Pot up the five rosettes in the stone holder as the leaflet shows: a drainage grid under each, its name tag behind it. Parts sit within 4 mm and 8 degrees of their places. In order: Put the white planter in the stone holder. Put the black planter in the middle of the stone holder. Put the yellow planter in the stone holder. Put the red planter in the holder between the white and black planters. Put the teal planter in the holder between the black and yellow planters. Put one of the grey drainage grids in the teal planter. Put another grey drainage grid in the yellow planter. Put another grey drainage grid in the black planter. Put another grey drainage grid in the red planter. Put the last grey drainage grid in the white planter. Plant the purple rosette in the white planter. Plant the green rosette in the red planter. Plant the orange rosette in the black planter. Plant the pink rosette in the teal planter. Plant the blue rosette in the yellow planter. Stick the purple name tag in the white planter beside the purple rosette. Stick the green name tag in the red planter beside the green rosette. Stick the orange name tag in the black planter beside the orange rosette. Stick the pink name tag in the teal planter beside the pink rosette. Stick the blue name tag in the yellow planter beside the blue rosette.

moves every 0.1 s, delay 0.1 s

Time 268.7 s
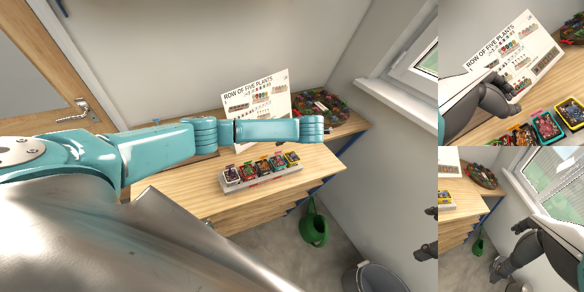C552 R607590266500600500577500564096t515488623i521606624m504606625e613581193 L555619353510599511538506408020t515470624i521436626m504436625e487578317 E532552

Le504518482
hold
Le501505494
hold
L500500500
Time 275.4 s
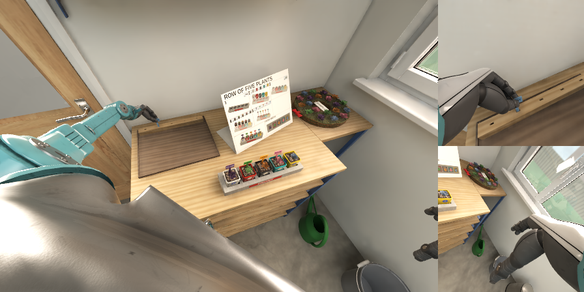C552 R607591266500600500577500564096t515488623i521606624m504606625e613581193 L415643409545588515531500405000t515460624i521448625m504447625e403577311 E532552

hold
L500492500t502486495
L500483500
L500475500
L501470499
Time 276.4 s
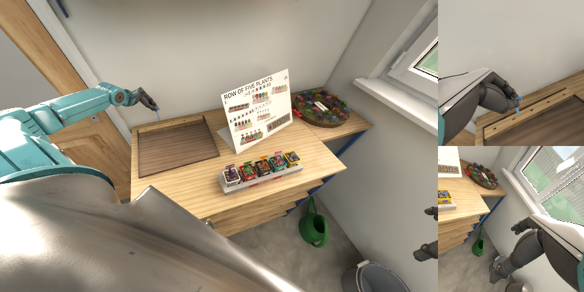C552 R607591266500600500577500564096t515488623i521606624m504606625e613581193 L427620403544589516532501405000t515460624i522448625m505447625e389560306 E532552

L550498475501499499500
L550500475
L550500475501499500500
L550499476
L550500476501499500500e516526501
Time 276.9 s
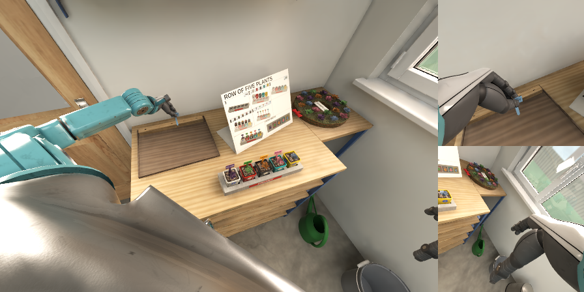C552 R607591266500600500577500564096t515488623i521606624m504606625e613581193 L454619390543588518533503406000t515459624i522448625m505447625e393572302 E532552

L550500477
L551500477
L552500478501500500500
L552500479
L552500480501499500500
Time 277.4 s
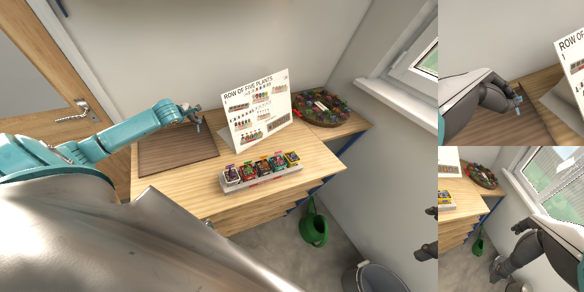C552 R607590266500600500577500564096t515488623i521606624m504606625e613581194 L481619378543588520535505406000t515459624i522448625m505447625e408588304 E532552

L552500481e542523507
L553501483
L553500484501500500500
L553500484501499500500
L553500485e550511503
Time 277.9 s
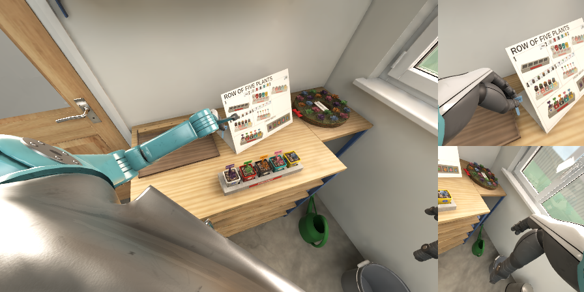C552 R607590266500600500577500564096t515488623i521606624m504606625e613581193 L509619369542588522536506407000t515459624i522448625m505447625e433599307 E532552

L554501486e550506503
L554500487501500501500i499510496e551503501
L554500488501499501500e551501499
L554500489501499500500e551497498
L554500490e550493497
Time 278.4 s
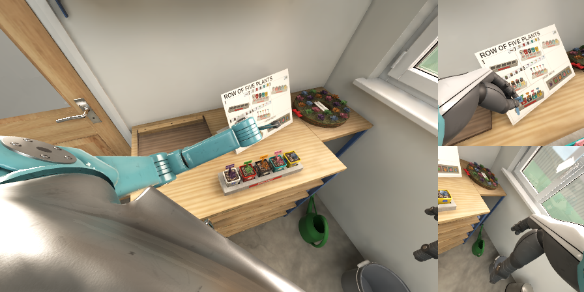C552 R607590266500600500577500564096t515488623i521606624m504606625e613581194 L538619362541588524538508408000t516460624i522449625m505447625e460600307 E532552

L554500490501500500500e550489496
L554500490e550486494
L555500490e548479497
L554500489501499499500e546471503
L551501490e544465504
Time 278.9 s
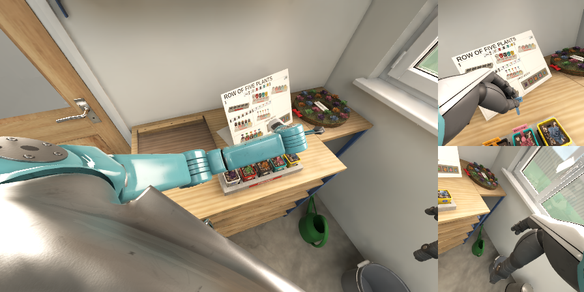C552 R607590266500600500577500564096t515488623i521606624m504606625e613581194 L567619357541588525538509408000t516460624i522449625m505447625e486590306 E532552

L538503493e535470501
L525505496500500500500e524478499
L513505498e513487500
L506502499e506493501
hold
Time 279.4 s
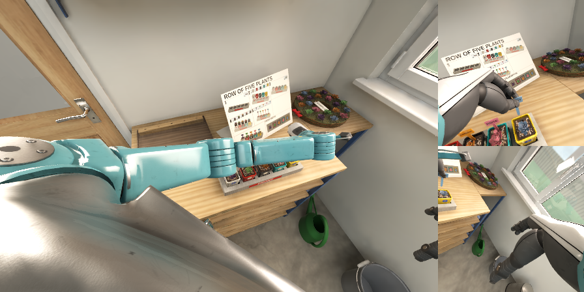C552 R607590266500600500577500564096t515488623i521606624m504606625e613581193 L580621354540588526539510408000t516460624i522449625m505447625e498579306 E532552

hold
hold
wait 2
L499507501498501499500
L499514501496502498500e495500506
L498515501e496499507
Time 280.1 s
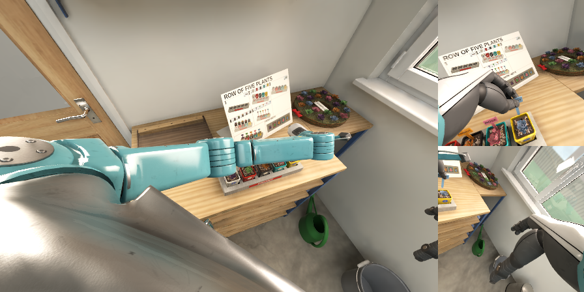C552 R607591266500600500577500564096t515488623i521606624m504606625e613581193 L580624354542588523537506407000t516460624i522449625m505447625e497579307 E532552

L499512501e499498503
L500509499e501498501
L500506499e501498501
L500506500e501498501
L500505501t503486495e501498501
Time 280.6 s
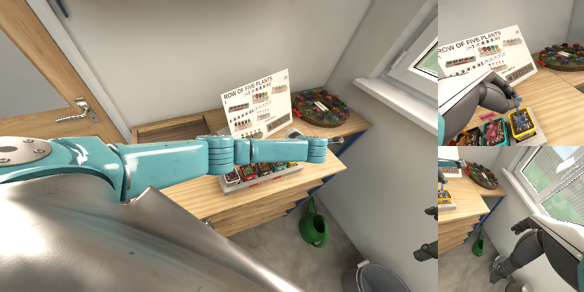C552 R607591266500600500577500564096t515488623i521606624m504606625e613581193 L580629354543588522537506407000t516460624i522449625m505447625e497578308 E532552

L500503500
hold
hold
hold
L500506500
L500511500
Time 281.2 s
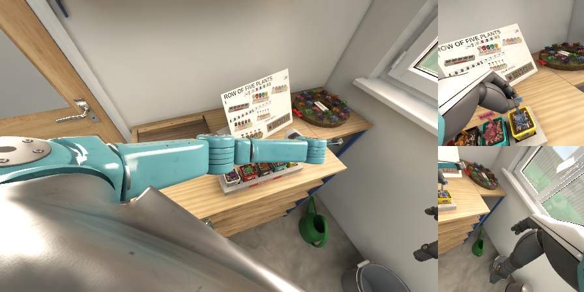C552 R607590266500600500577500564096t515488623i521606624m504606625e613581193 L580630355543588522537505407000t516460624i522449625m505447625e498578308 E532552

L500512500e503498499
L500509500e503496501
hold
hold
hold
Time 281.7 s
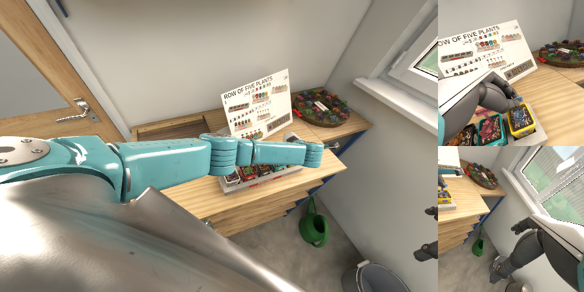C552 R607590266500600500577500564096t515488623i521606624m504606625e613581193 L580634354543588522537505407000t516460624i522449625m505447625e499578307 E532552

Lt501493498i499505498m500502499
Lt500499500i500501500m500501500
Lt500501500i500499500m500499500
Lt500501500i500498500m500498500
Lt500502500i500498500m500497500
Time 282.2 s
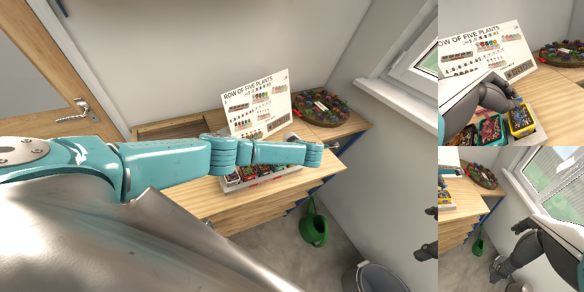C552 R607590266500600500577500564096t515488623i521606624m504606625e613581193 L580634354543588522537505407000t516462625i522447625m505446625e499578307 E532552

Lt500502500i500497500m500497500
Lt500507500i500492500m500493500
Lt500505500i499492500
Lt500504500
hold
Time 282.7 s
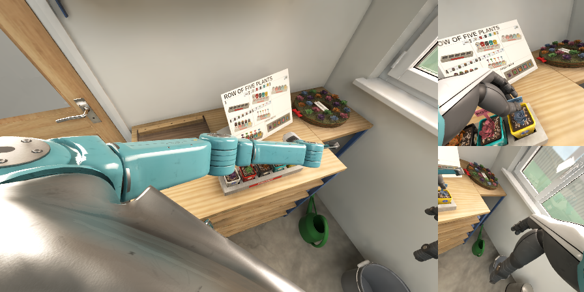C552 R607590266500600500577500564096t515488623i521606624m504606625e613581193 L580634354543588522537505407015t516468625i522438625m504438625e499578307 E532552

hold
hold
L500492500
L500478500e496490514
L501464499e495479522
L502455496e497471525
